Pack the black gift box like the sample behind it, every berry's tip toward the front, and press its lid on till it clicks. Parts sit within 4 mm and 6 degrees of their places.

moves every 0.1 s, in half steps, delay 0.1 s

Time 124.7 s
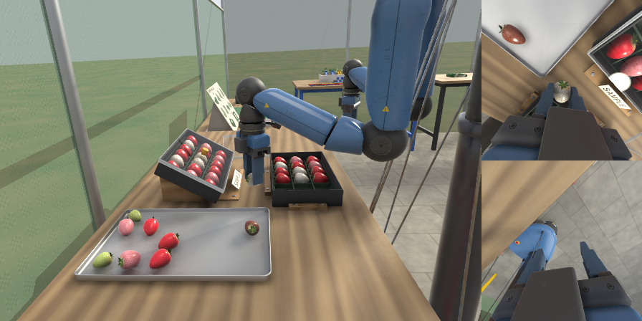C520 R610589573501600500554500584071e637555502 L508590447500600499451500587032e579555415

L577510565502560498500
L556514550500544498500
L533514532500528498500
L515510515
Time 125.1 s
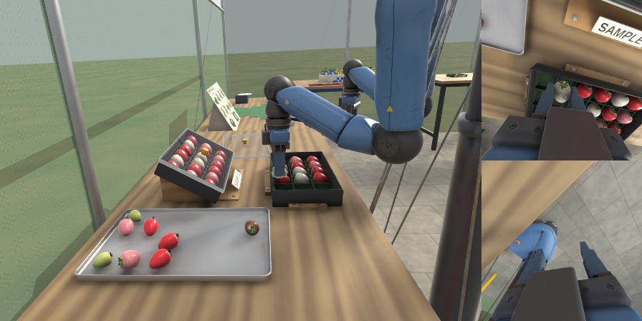C520 R610589573500600500554500584071e637555502 L527592463499600499499501600032e583555410

L505504503502504500500
hold
hold
hold
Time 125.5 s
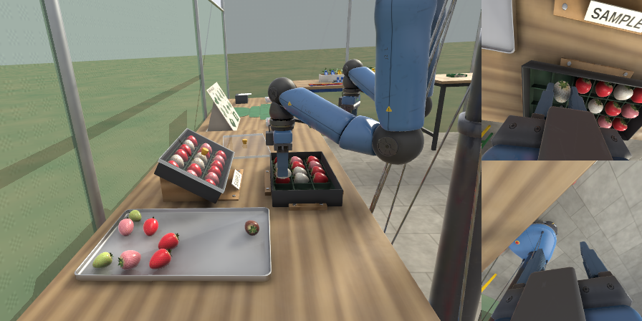C520 R610589573500600500554500584071e637555502 L529593465500600500506500600032e583555409

hold
hold
L500516502
L502532502
L502540500
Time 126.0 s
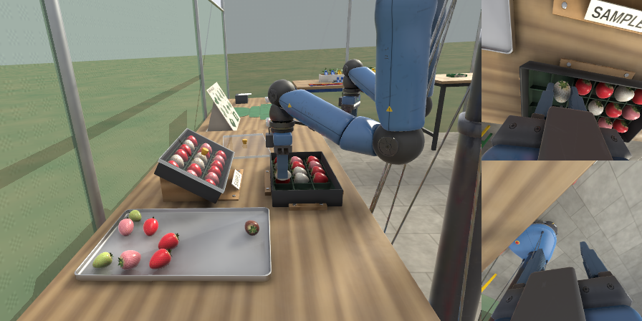C520 R610590573500600500554500584071e637555502 L529595465500600500506500600032e583555409

L500538500
L500528500
L500518500
L500508500
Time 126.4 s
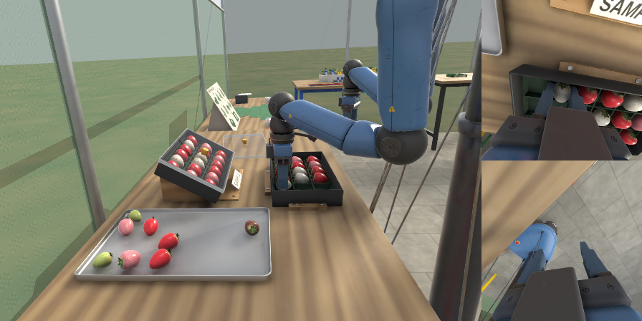C520 R610589573500600500554500584071e637555502 L529603465500600500506500600032e584554408

L500502500500500500504
hold
hold
hold
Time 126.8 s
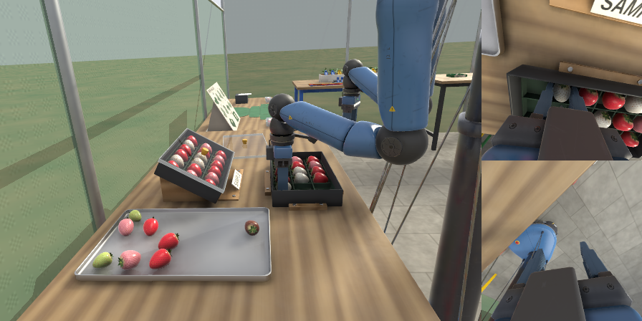C520 R610589573500600500554500584071e637555502 L529604465500600500506500600036e584554408

L500498500
L502488500
L500474498
L498458498500502500500
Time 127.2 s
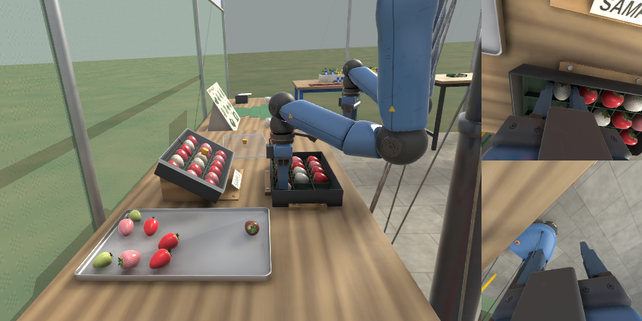C520 R610589573500600500554500584071e637555502 L530602465500600500506500600036e584554408

L495450495500506500500
L482462481500520500500
L464482465500538500509
L444494448500558500500
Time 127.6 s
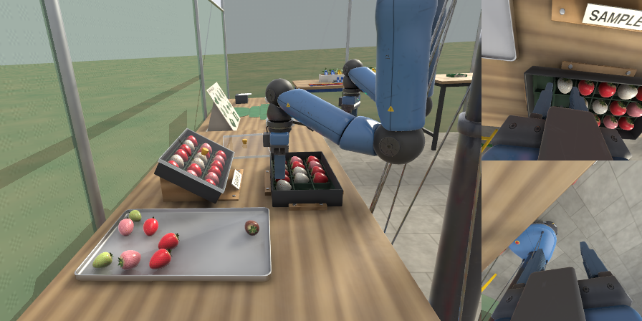C520 R610590573500600500554500584071e637555502 L526593462500600500517500599036e583555410

L431498437500572500500
L424500432498578500500
L424500430498580500500
L423500428498582500500
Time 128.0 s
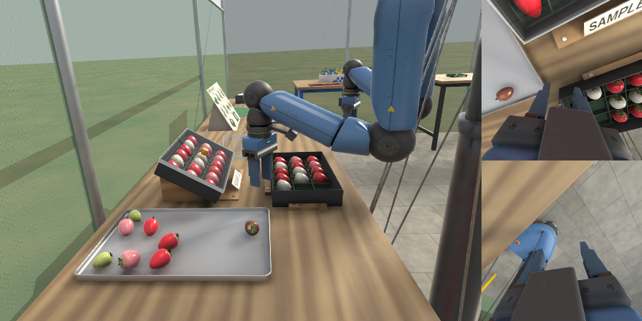C520 R610589573500600500554500584071e637555502 L511593448500600501566499575045e581555414

L421500427498584502500
L419500425498586502500
L418500423498586500500
L416500422498588500500
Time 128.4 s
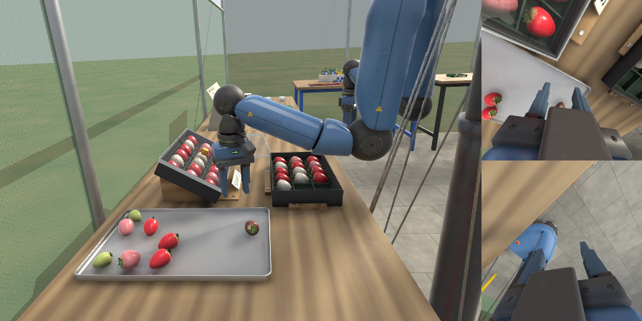C520 R610589573500600500554500584071e637555502 L494593432500600501598500520045e571555417

L414500422498588500500
L416500424500588502500
L416500424500588502500
L421506427498584502500
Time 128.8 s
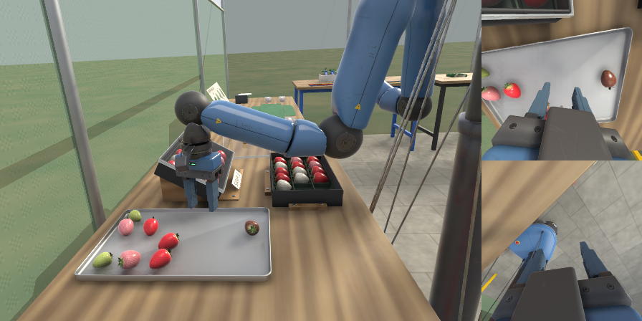C520 R610589573500600500554500584071e637555502 L475593415501600501589500454045e555553416

L427516434498576502500
L442520449498560500500
L462518467498538500500
L480514484498520502500
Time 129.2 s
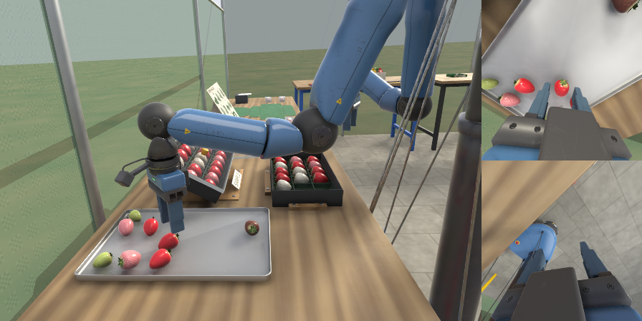C520 R610589573500600500554500584071e637555502 L461596402501600500555500417045e540548412

L493506495500508502500
hold
hold
hold
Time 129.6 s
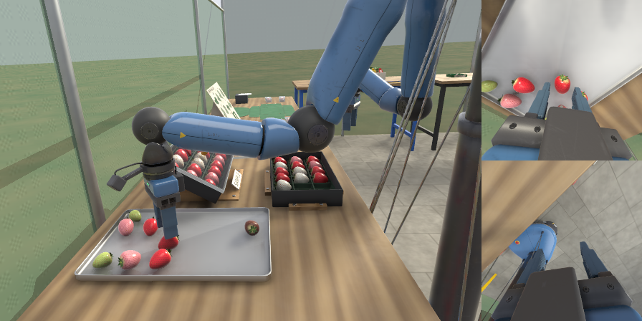C520 R610589573500600500554500584071e637555502 L459597400500600500550500413045e538546411

hold
hold
L502512500
L504524499500498500500
L502530500
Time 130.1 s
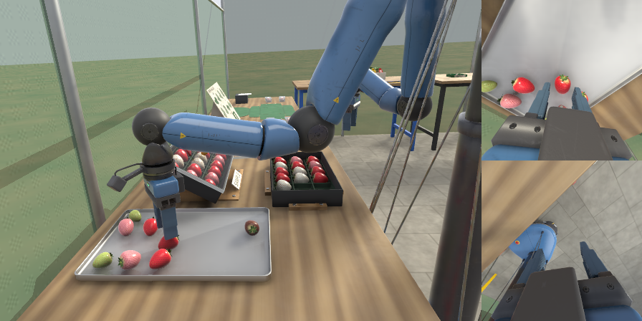C520 R610589573500600500554500584071e637555502 L459599400500600500550500413045e538547411

L500528500
L500518500
L500510500500500500486
hold
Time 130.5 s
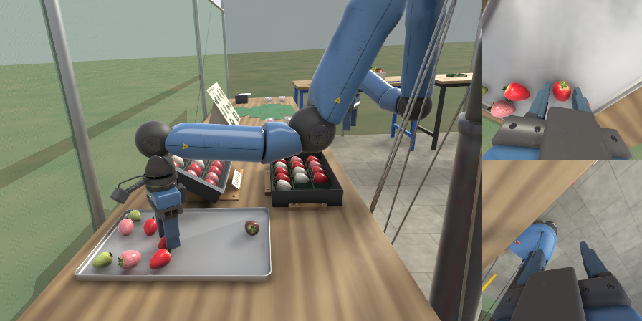C520 R610589573500600500554500584071e637555502 L459604400500600500551500414045e539547411

hold
hold
hold
L500500500
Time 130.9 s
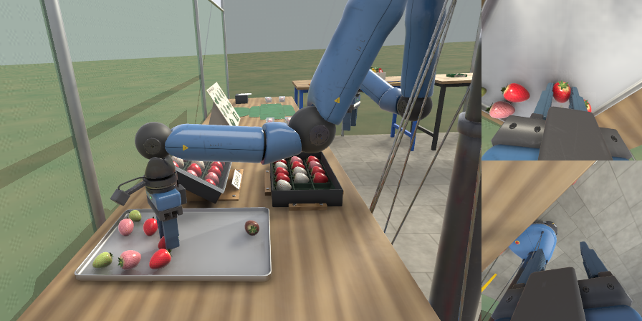C520 R610589573500600500554500584071e637555502 L459605400500600500551500414032e539547411

L500498500
L500488500
L502472502
L505450503500496500500
L512436508500490500500
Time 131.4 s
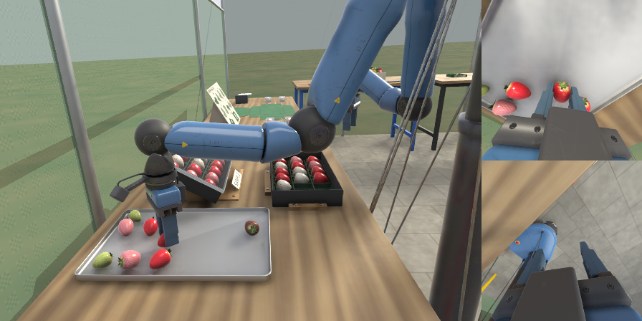C520 R610589573500600500554500584071e637555502 L460602401500600500551500414032e539547411

L532444524500474500500
L553462540500456498500
L573480556500436498500
L590494569500422500500
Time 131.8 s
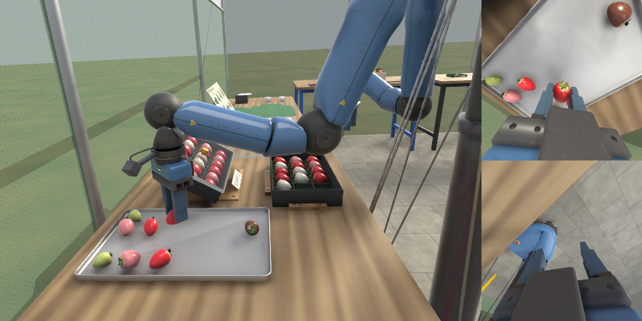C520 R610589573501600500554500584071e637555502 L466590405500600500567500426032e544549413

L598500575500416500500
L598502575500414500500
L600506575502414498500
L599508573502414498500
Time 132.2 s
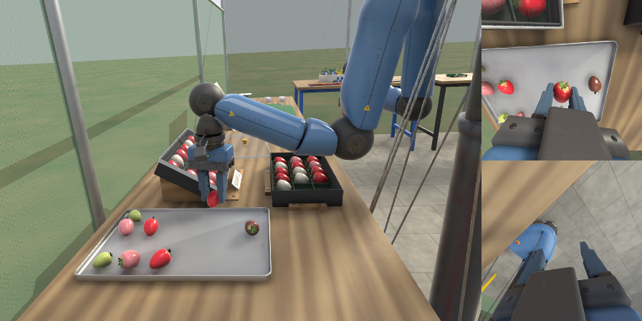C520 R610589573501600500554500584071e637555502 L487589421499600499598501479032e563554417

L597504573502414500500
L593500572502418500500
L590498569502422498500
L587498565502424498500
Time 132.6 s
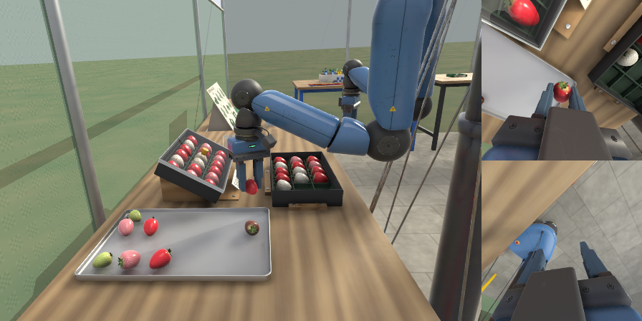C520 R610589573501600500554500584071e637555502 L508590437499600500591501542032e581555415

L585500564502426500500
L583500564502426500500
L581502563502428498500
L581508563502430498500
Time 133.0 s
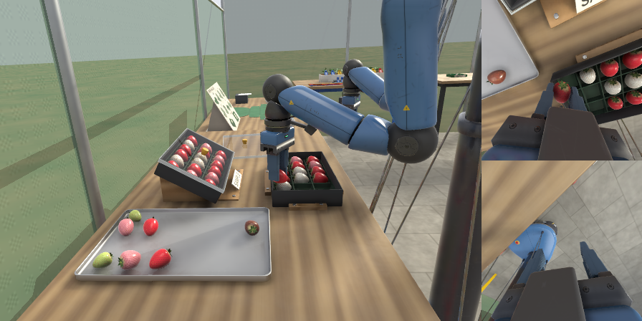C520 R610589573501600500554500584071e637555502 L527589452499600500554501584032e589554407

L574514558502436500500
L553516540502454500500
L532516524502472498500
L515510511
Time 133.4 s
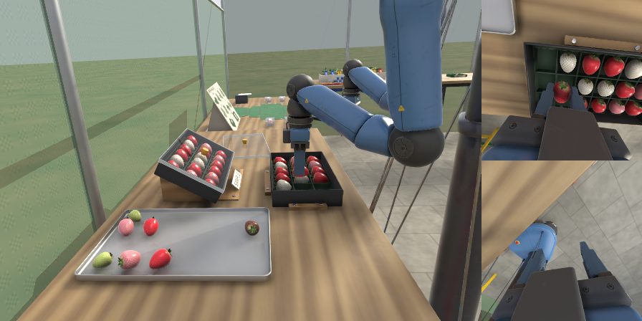C520 R610589573500600500554500584071e637555502 L542592463499600500511500599032e588553401

L503502503500496500500
L500500500500500500500
hold
hold
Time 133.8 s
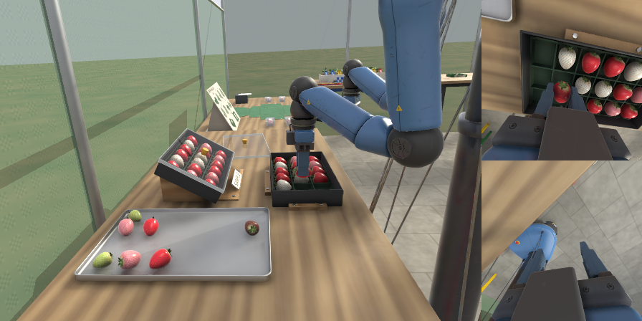C520 R610589573500600500554500584071e637555502 L544593464500600500505500600032e587553400

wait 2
L500516500
L500532500
L500538500
L500538500
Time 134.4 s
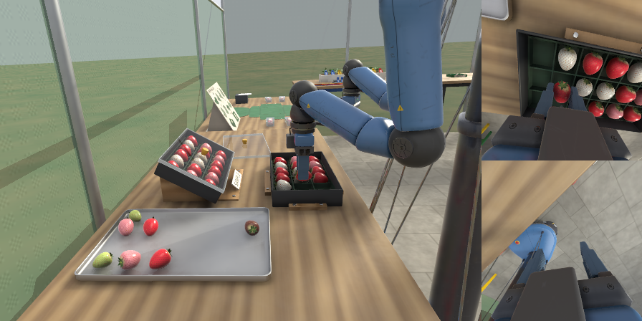C520 R610589573500600500554500584071e637555502 L544597464500600500506500600032e588553400

L500528500
L500518500
L500510500
L500504500500500500504
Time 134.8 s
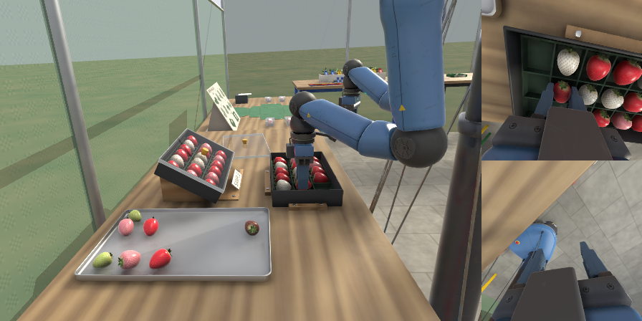C520 R610589573500600500554500584071e637555502 L544603465500600500506500600032e588553399

hold
hold
hold
L500496500
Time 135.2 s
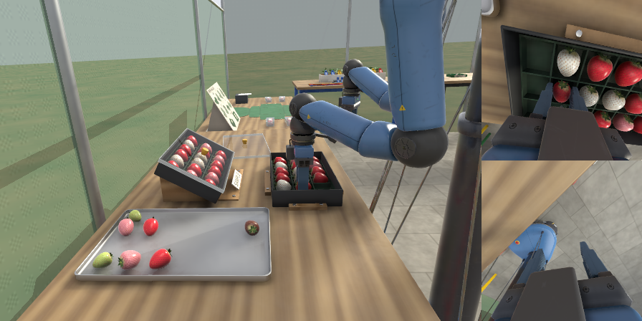C520 R610589573500600500554500584071e637555502 L544604465500600500506500600036e588553399

L500484500
L500472500
L498458498500502500500
L491450494500504500500
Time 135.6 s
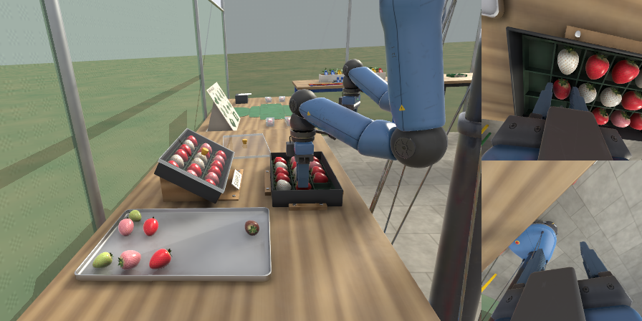C520 R610589573500600500554500584071e637555502 L544600465500600500506500600036e588553399

L467464480500510500500
L444484467500520500509
L418494452500528500500
L399500440500536500500
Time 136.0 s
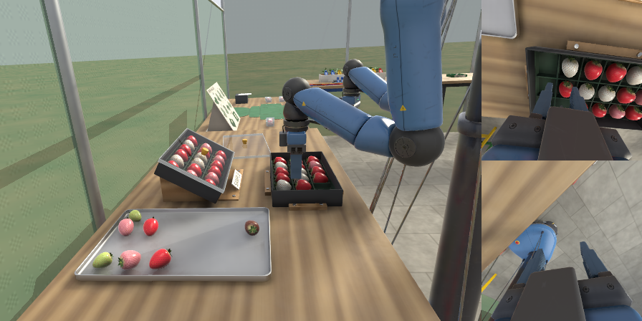C520 R610589573500600500554500584071e637555502 L537593460500600500514500599036e589553403

L390502435498538500500
L390500433498540500500
L388500434498540502500
L388500436498540502500
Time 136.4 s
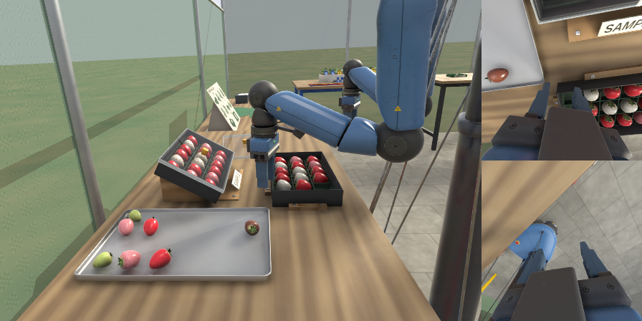C520 R610589573500600500554500584071e637555502 L513593447501600501542499591045e583555413

L387500440498540500500
L382500445498538500500
L378500454498538502500
L376500463498540502500
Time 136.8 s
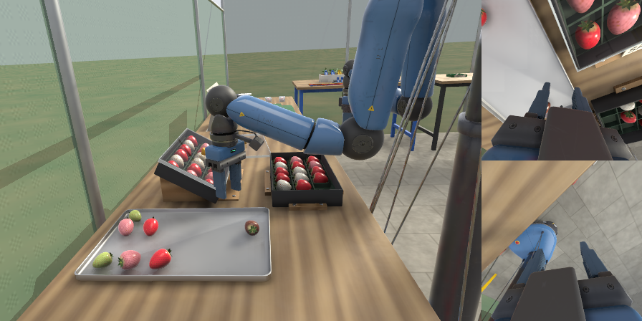C520 R610589573500600500554500584071e637555502 L488593433501600500567499575045e564554419

L374500467500540502500
L375498469500540502500
L375498469498540502500
L377500469498538502500
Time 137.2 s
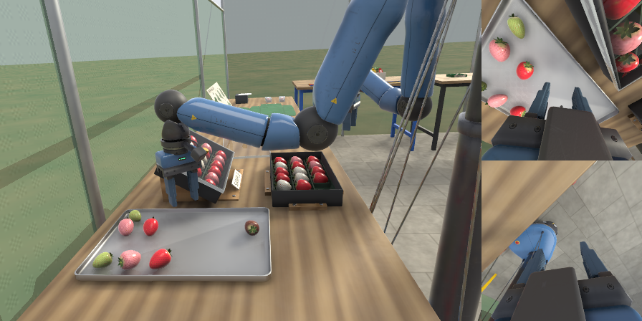C520 R610589573500600500554500584071e637555502 L461593426501600501586499551045e539547419

L388508473500534502500
L401514476500530500500
L425518483498524502500
L448518488498516502500
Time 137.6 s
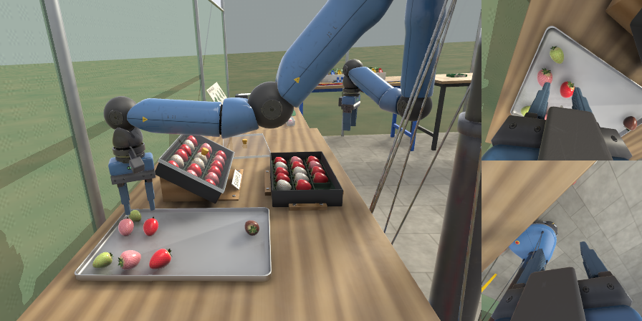C520 R610589573500600500554500584071e637555502 L436595419501600500596499527045e515532417

L474514495500510502500
L492504500500504502500
hold
hold
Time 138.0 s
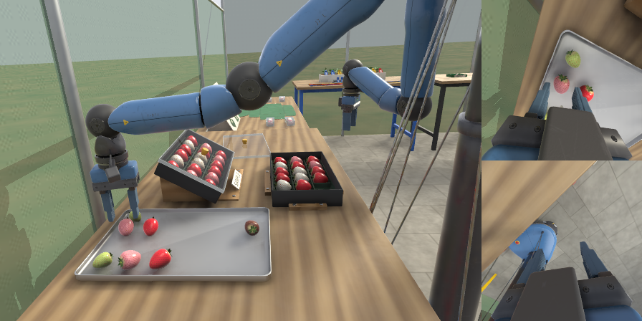C520 R610589573500600500554500584071e637555502 L429597417501600500598499519045e507524417

hold
hold
hold
L500512500
L500524502500498500500
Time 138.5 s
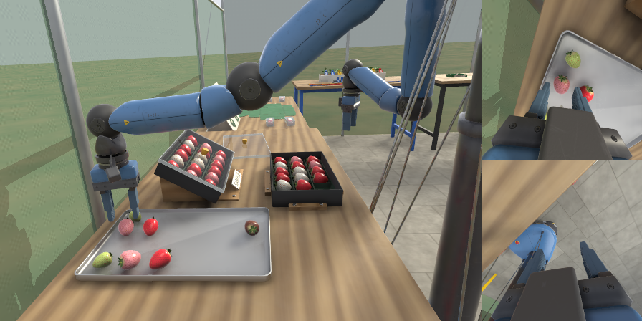C520 R610589573500600500554500584071e637555502 L429598418500600500598500519045e508524417

L500528502
L500526500
L500518498
L500512500500500500486
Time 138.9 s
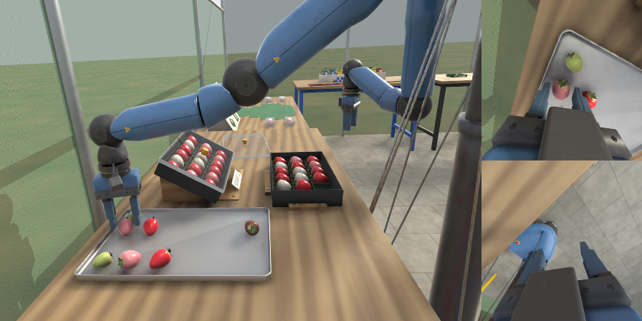C520 R610589573500600500554500584071e637555502 L429603418500600500598500520045e505521417

hold
hold
hold
hold
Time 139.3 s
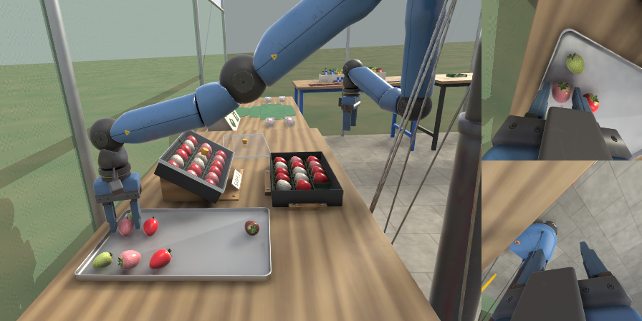C520 R610589573500600500554500584071e637555502 L429605418500600500598500520045e504520417

hold
L500498500
L500486500
L502470500
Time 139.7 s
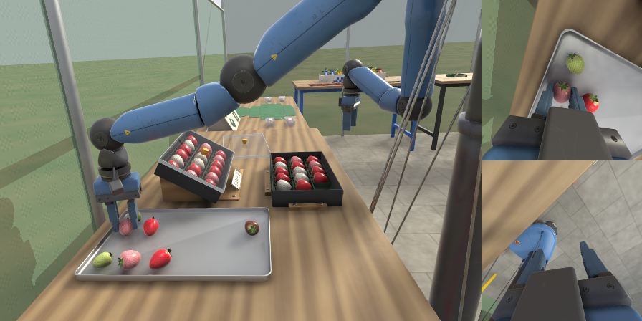C520 R610589573500600500554500584071e637555502 L429605418500600500598500520032e505520417

L506450501500498500500
L517436503500496500500
L541444510500488500500
L569462518500480500500
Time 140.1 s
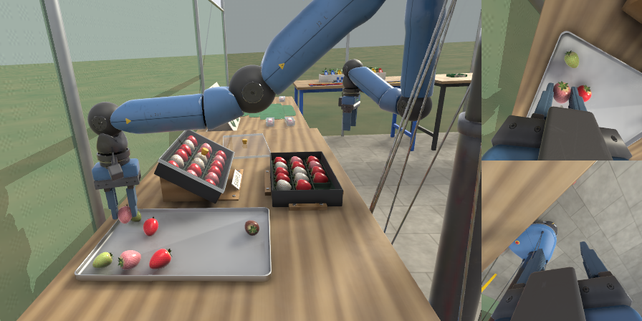C520 R610589573501600500554500584071e637555502 L431595418500600500598500521032e510527417

L597482524500474500500
L614496529500468498500
L623502531500466498500
L623502531500464500500
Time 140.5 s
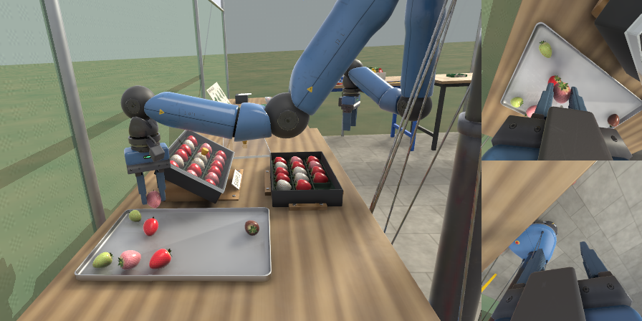C520 R610589573501600500554500584071e637555502 L450589423500600500592500539032e529542419

L623502531502464498500
L623502531502464498500
L622504533500466498500
L620504538500466498500
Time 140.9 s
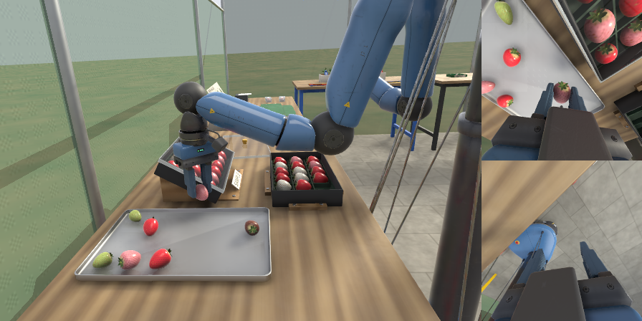C520 R610589573501600500554500584071e637555502 L477589430499600500578500563032e554552419

L620504544502464498500
L619506548502464498500
L617502551500466498500
L615498551500466500500
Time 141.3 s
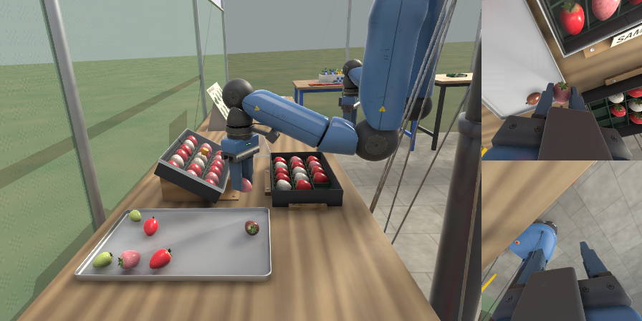C520 R610589573501600500554500584071e637555502 L504590439500600500559500581032e576555416

L615498551502464500500
L616500553502464498500
L616502553502464498500
L613504552502466500500
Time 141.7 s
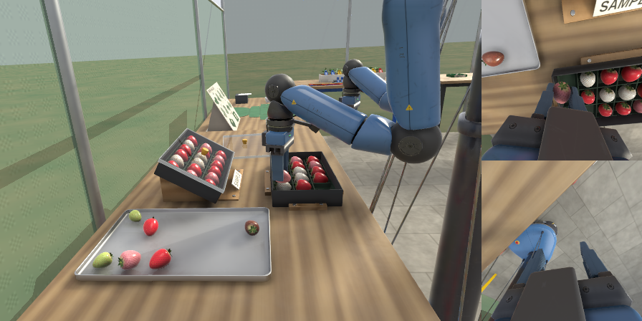C520 R610589573500600500554500584071e637555502 L529589451500600500535501594032e591553405

L606508547502468500500
L595512543502470498500
L568516533502478498500
L541516520502488498500
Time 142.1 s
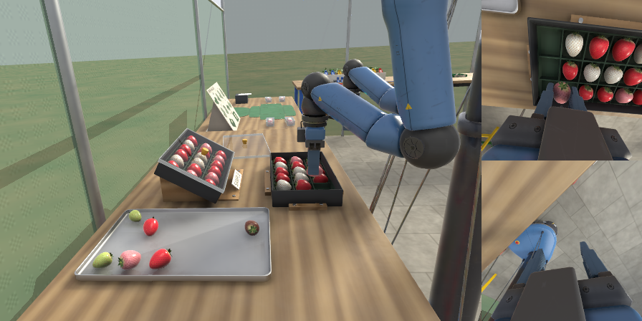C520 R610589573500600500554500584071e637555502 L553590461499600500511500599032e589551392

L521510510502494498500
hold
L502502500
hold
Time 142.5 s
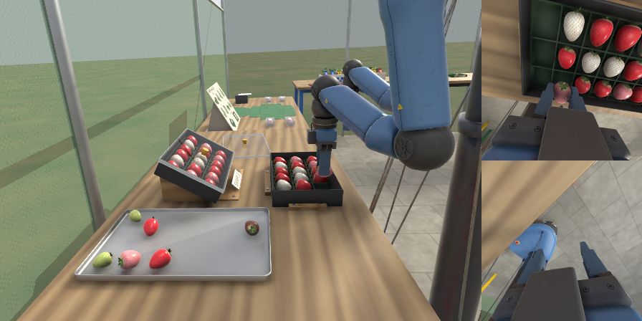C520 R610589573500600500554500584071e637555502 L558593464500600500506500600032e586551391

hold
hold
hold
L498516502
L498532500
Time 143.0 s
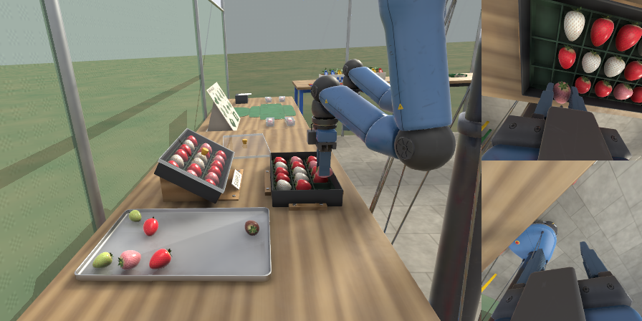C520 R610589573500600500554500584071e637555502 L558593464500600500506500600032e586551390

L498538500500498500500
L500538500
L500528500
L500518500
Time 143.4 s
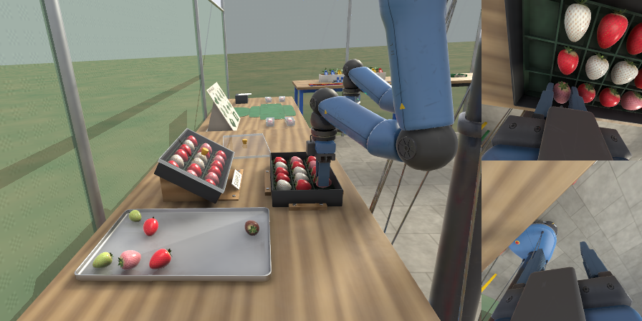C520 R610589573500600500554500584071e637555502 L558602464500600500505500600032e587551390

L500508500
L500504500500500500504
hold
hold
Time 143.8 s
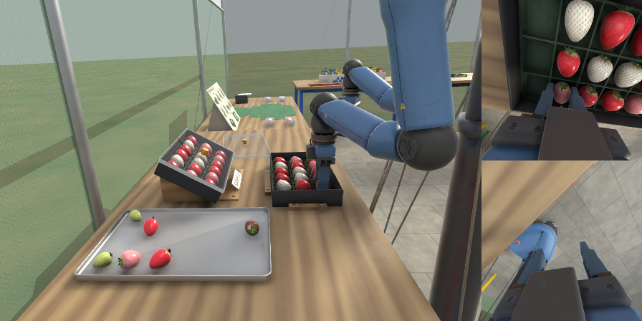C520 R610589573500600500554500584071e637555502 L558604464500600500505500600032e587550389

hold
hold
hold
L500496500
L500486500
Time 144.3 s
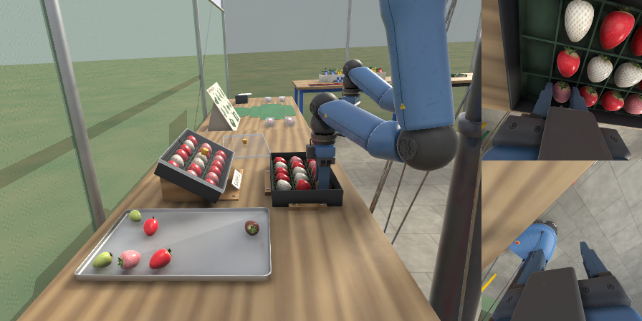C520 R610589573500600500554500584071e637555502 L558604464500600500505500600036e587550389

L500472500
L498456498500502500500
L489450496500504500500
L468464486500512500500
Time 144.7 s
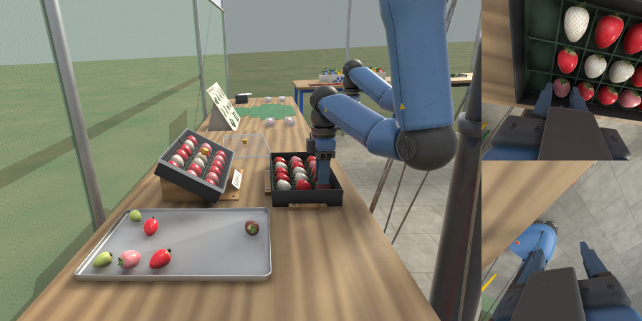C520 R610589573500600500554500584071e637555502 L558598464500600500505500600036e587551390

L443484473498522500509
L416496461498532500500
L396500453500540500500
L387500448500544500500
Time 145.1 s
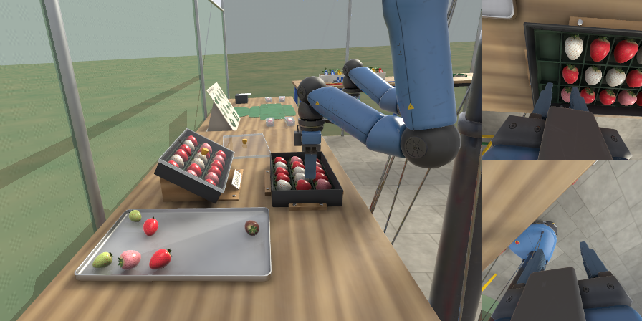C520 R610589573500600500554500584071e637555502 L546593458500600500521500598036e592551396

L384500447498546502500
L382500447498546502500
L382500447498544502500
L382500447498544502500
